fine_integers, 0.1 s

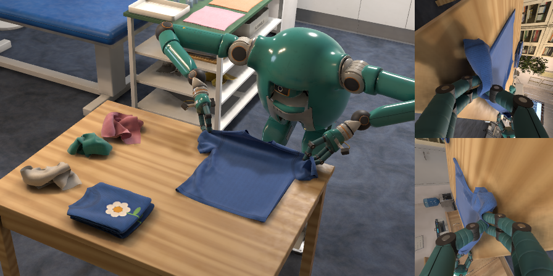R 503 -179 817, 65 58 -49, -39 -31 -87, 0, tips 0 -2 141, 12 6 145, -12 8 146. L 501 200 816, 65 -57 -50, 38 -32 87, 0, tips 0 4 142, 12 -7 145, -12 -7 145. Base. Camera 2141 620 1978, -75 -37 -55, -46 89 2
50310,-17877,81721,-19255,8969,-4944,0,0,-250,14132,1151,637,14496,-1152,835,14569,50109,19956,81608,19380,8964,5039,0,0,443,14171,1151,-710,14460,-1152,-713,14504,0,0,0

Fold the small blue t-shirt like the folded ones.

50090,-17979,81962,-18172,8011,-5147,0,0,1672,12923,1151,-1125,13496,-1151,-1238,13531,50067,20087,82068,18278,8033,5309,0,0,-1480,12975,1151,1040,13527,-1151,1146,13578,0,2,1
